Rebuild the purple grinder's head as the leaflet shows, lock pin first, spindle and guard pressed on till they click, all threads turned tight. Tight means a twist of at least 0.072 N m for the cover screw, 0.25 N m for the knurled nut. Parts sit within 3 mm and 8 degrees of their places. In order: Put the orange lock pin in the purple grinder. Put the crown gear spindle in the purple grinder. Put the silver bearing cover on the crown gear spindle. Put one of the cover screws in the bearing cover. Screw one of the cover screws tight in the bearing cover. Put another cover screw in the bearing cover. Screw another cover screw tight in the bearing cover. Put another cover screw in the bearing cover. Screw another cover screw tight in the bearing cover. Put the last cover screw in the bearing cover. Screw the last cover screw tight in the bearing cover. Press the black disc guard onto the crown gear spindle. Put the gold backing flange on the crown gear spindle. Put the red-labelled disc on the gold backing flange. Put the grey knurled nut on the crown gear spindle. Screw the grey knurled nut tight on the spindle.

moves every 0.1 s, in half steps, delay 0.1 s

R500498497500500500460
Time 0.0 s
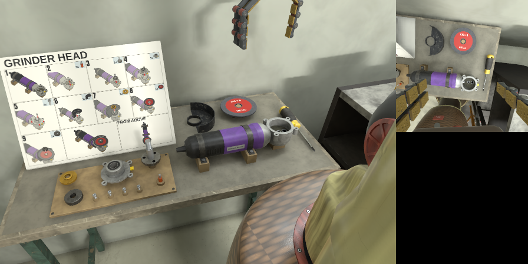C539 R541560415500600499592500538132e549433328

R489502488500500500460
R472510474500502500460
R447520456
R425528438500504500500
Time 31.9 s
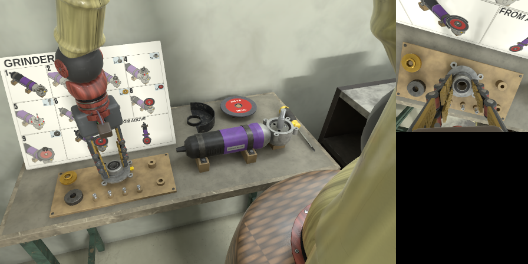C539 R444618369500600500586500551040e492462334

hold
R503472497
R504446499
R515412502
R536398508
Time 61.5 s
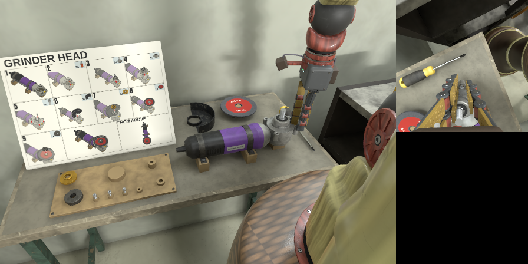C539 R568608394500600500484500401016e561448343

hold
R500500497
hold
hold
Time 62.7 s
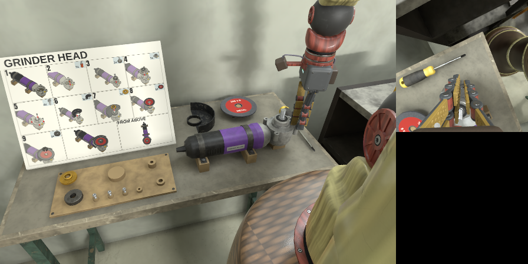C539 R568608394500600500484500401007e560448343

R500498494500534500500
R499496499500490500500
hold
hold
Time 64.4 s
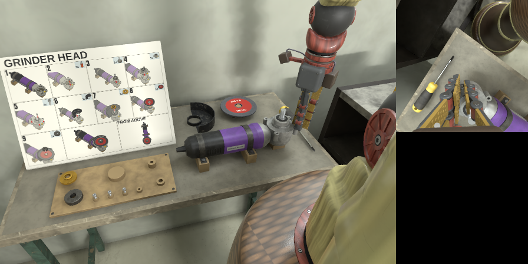C539 R568608394500600500434500425007e560447342

R497498497500534500500
R497498497500536500500
R497498497500536500500
R497498497500534500500
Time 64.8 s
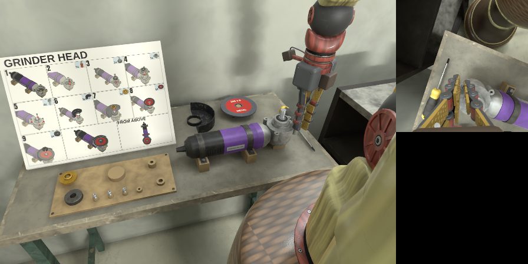C539 R567608393500600500418500442007e560447342

R497498497501534501500
R497498497501534501500
R499498496500534500500
R499498496500534500500
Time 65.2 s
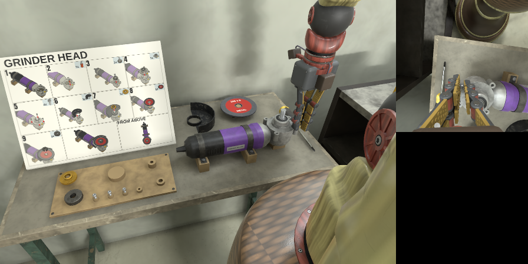C539 R567608393500600500407500463008e560447342

R497498497500532500500
R499498499500522500500
hold
R500498497
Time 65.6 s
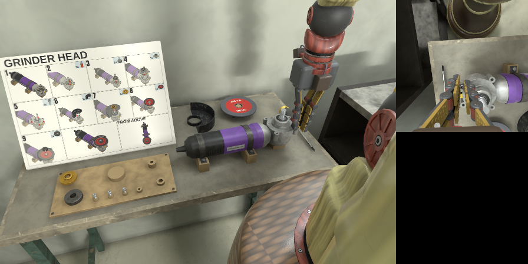C539 R567608393500600500402500480007e560447342

hold
hold
R500498497500500500510
R500498497500500500509
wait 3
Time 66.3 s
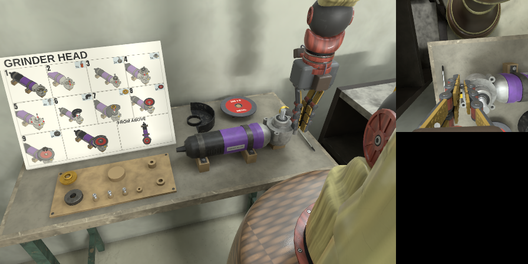C539 R567608393500600500402500480010e560447342

hold
R499486499
R499462499
R485436492500494500504
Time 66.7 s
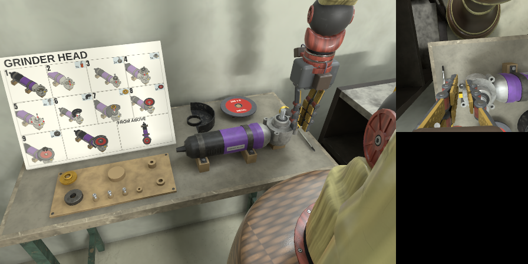C539 R567607393500600500402500480016e560447342

R459422481500486500500
R422436468500474500500
R389468457500466500500
R369498451500462500500
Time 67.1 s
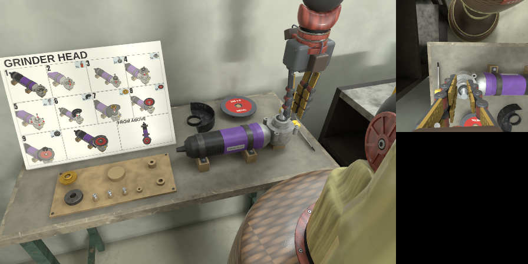C539 R557594389500600501405501468020e555439330

R362510449499462501500
R364512450500460503500
R365512446500460503500
R365510446500460503500
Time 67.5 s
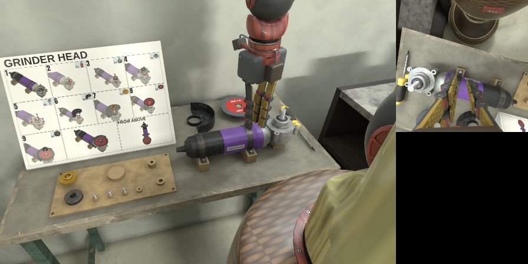C539 R530596380501600501417502444020e545438325

R365510446498460504500
R364512448497460503500
R364512448497460503500
R364510448498460504500
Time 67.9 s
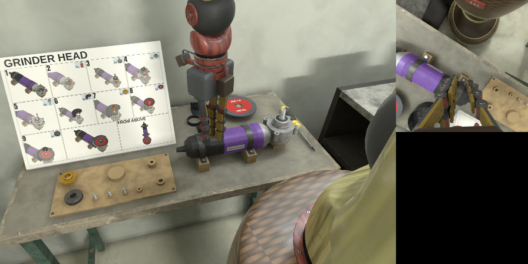C539 R503598370502600501435502424020e533439323

R367510448498460504500
R367512448498460504500
R365516449498460504500
R374528452498462504500
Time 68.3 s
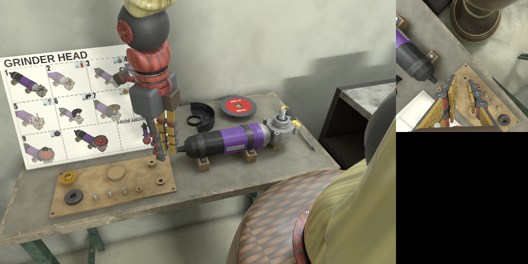C539 R476601360502600501458502409020e519443322

R389548457497464503500
R421562469497470503500
R457564482498478504500
R485548492500486503500
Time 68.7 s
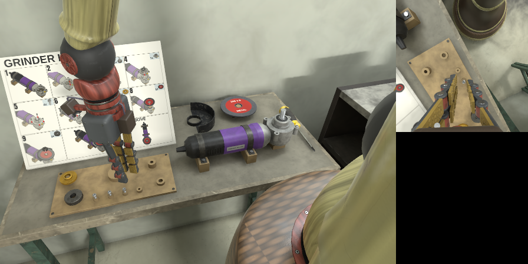C539 R455611353502600500480501402020e503451323

R500524497500494503500
hold
hold
hold
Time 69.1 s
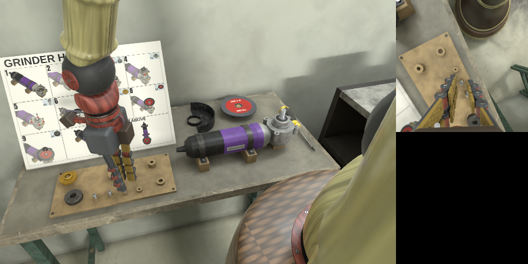C539 R455616353500600500484500401020e499455324

hold
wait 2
R504496499
hold
hold
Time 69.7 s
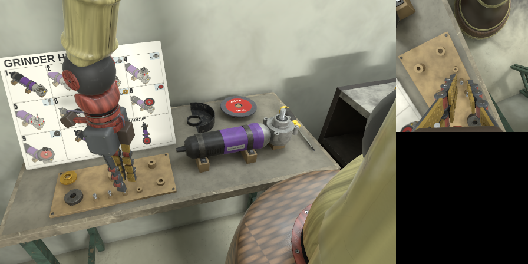C539 R455616353500600500484500401020e499455325

hold
R501512501
R501528501
R503534500
R503528500
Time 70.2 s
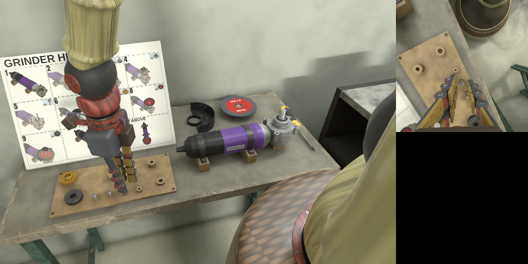C539 R455618353500600500484500401020e497457326

R503514500
hold
hold
R501496499501500501480
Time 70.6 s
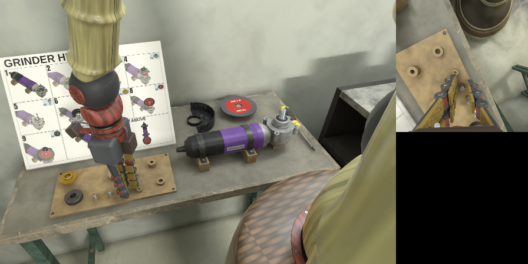C539 R455623353500600500484500401020e495460327

hold
hold
hold
hold
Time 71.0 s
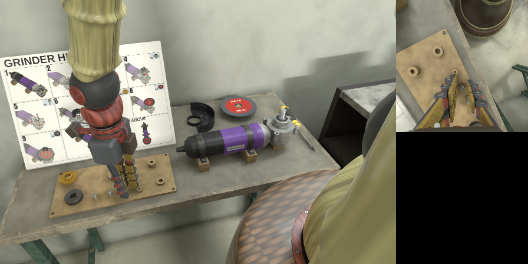C539 R455623353500600500484500401019e495460327

hold
hold
hold
hold
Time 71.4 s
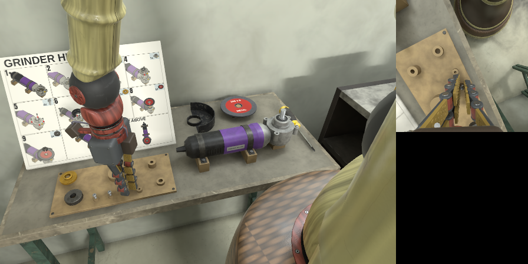C539 R455623353500600500484500401008e495460327

hold
hold
hold
R503472500
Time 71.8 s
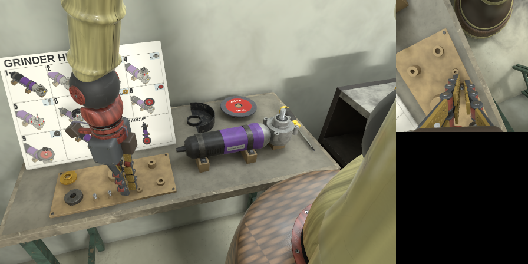C539 R455623353500600500484500401007e495460327

R506446500500498500500
R512410505500488500500
R529396509499476499500
R557400527499468499500
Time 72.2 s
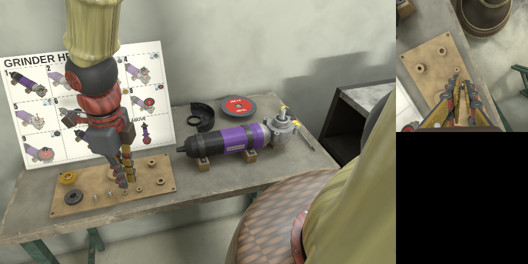C539 R455614354500600501487501401007e501454324

R588426541499466499500
R612456555499466499500
R623476562501466499500
R628486562500466497500
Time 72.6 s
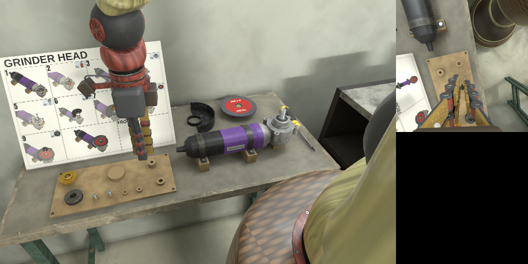C539 R470598361499600500509500400007e517443322

R627488560502466496500
R627488560502464496500
R628488562503464497500
R628488562501466499500
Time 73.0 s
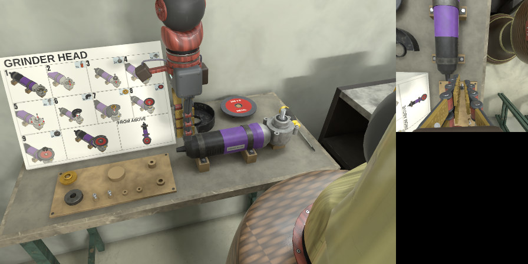C539 R495596373499600500532500405007e529440324

R628488562501466499500
R628488562502466496500
R628488562502464496500
R628488562502464496500
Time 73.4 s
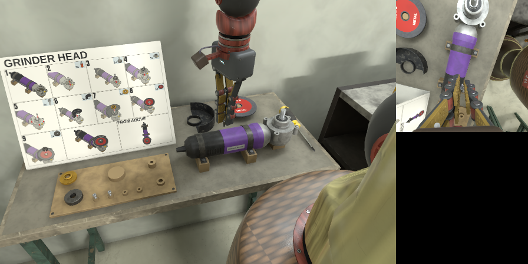C539 R520594385498600500554501416007e540439328

R628488562502464496500
R628490562502466496500
R627496560502466496500
R615516556500468497500
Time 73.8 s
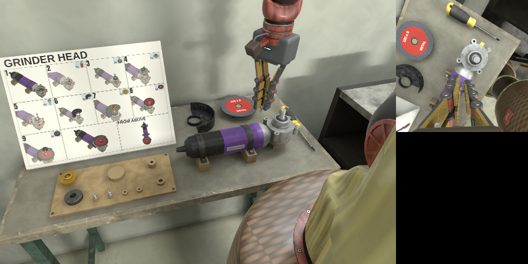C539 R545592397499600500572501431007e550440333

R598538546500470497500
R564554529500478497500
R532550514503484497500
R508532500
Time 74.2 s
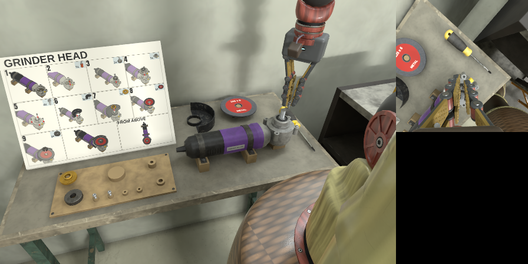C539 R564598407499600499584500446007e558446344

hold
hold
hold
hold
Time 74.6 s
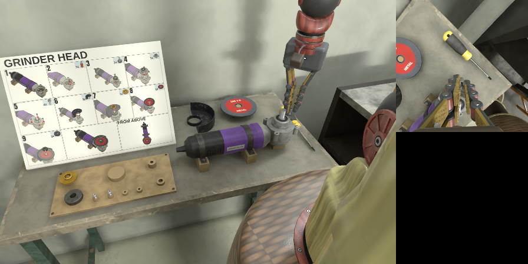C539 R565602407500600500586500449007e559448346

hold
R499498499
R497498497
hold
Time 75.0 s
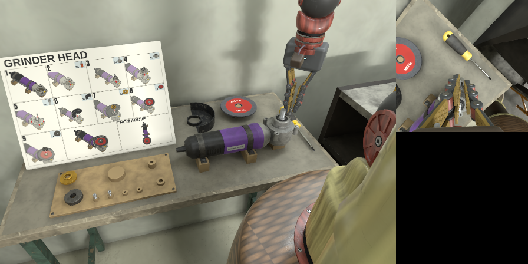C539 R565603407500600500586500449007e559448346

hold
hold
R499498499
R499502499
R499506499
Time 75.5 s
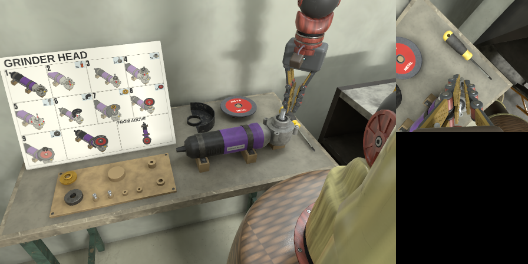C539 R565603407500600500586500449007e559448346

R500508497
R500508497
R500508497
R500506497
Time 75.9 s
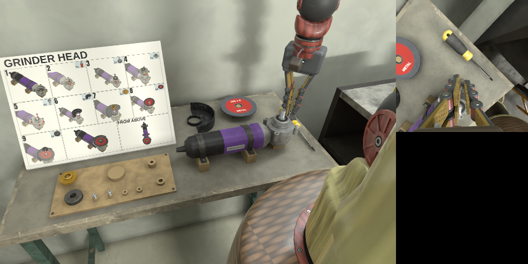C539 R565605407500600500586500449007e559449348

R499506499
R499508499
R499508499
R500508497
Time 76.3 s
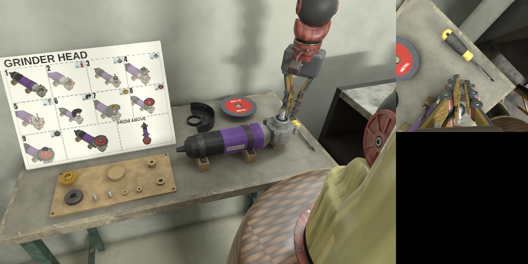C539 R565607407500600500586500449007e559450349

R500506497
R500496497
hold
hold
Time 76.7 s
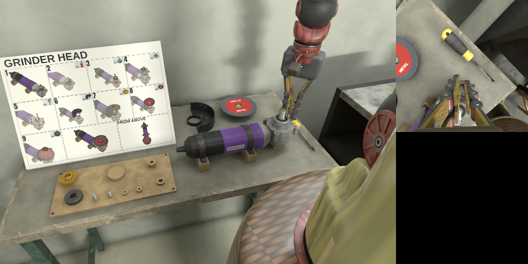C539 R565608407500600500586500449007e559451350

hold
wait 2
R500498497500522500500
R502498496500546500500
R502498496500560500500
